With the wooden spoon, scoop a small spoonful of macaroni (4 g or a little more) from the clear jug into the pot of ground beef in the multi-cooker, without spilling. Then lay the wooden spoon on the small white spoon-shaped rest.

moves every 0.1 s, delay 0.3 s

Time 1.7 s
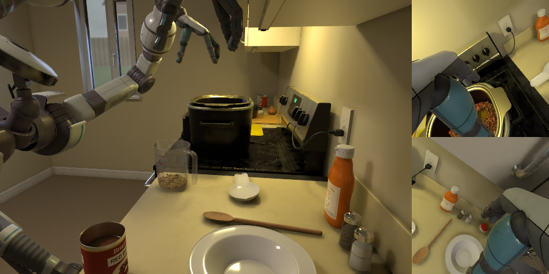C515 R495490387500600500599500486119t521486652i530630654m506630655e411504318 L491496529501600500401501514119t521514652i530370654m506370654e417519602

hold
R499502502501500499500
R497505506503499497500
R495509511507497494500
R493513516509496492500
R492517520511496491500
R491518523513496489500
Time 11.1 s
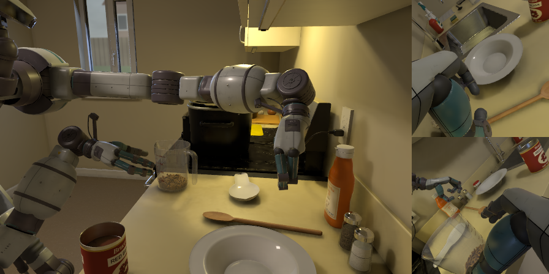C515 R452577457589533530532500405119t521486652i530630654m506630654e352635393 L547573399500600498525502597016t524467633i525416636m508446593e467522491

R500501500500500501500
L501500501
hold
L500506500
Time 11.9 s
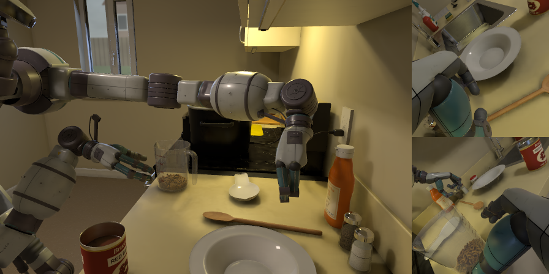C515 R451581458587539530533500405119t521486652i530630654m506630654e350635394 L548580398500600500526500597016t524467633i525416636m508446593e466525483

L498529499
L499523500
L500517500
L500510499
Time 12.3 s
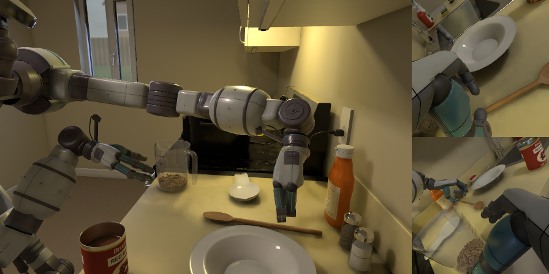C515 R451581458587539530533500405119t521486652i530630654m506630654e350635394 L547593398500600500526500596016t524467633i525416636m508446593e465532482

hold
hold
hold
hold
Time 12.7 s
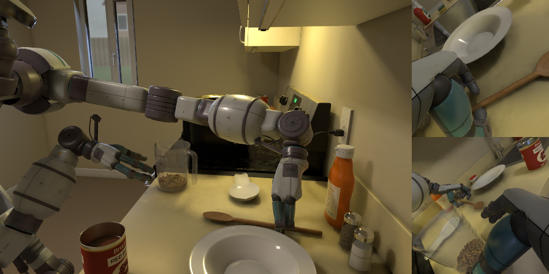C515 R451581458587539530533500405119t521486652i530630654m506630654e350635394 L547599398500600500526500596016t524467633i525416636m508446593e464535481

L500501501
L500502501
L500502501
L500502500
L500503500
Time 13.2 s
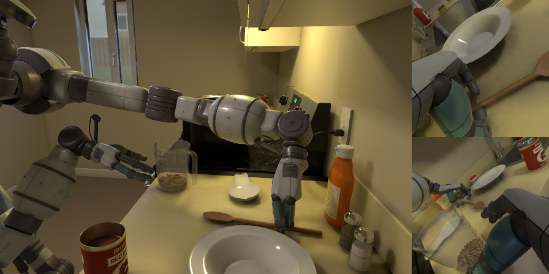C515 R451581458587539530533500405119t521486652i530630654m506630654e350635394 L547599398500600500526500597016t524467633i525416636m508446593e464535481

L500503499
L500502500
L500502500
hold
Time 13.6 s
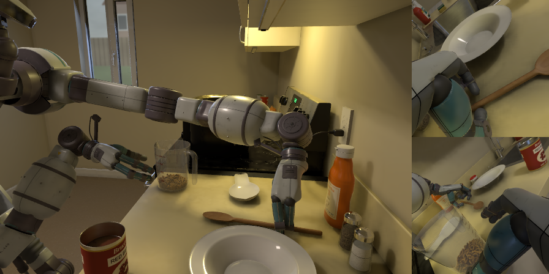C515 R451581458587539530533500405119t521486652i530630654m506630654e350635394 L547600398500600500526500597016t524467633i525416636m508446593e464535481

L500501500
hold
hold
hold
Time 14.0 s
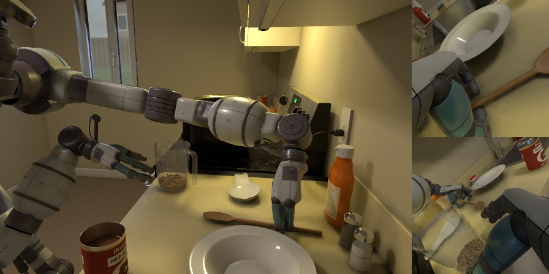C515 R451581458587539530533500406119t521486652i530630654m506630654e350635394 L547601398500600500526500596016t524467633i525416636m508446593e464536480

L500501500
L500502500
L500503500
L500503500
L500503500
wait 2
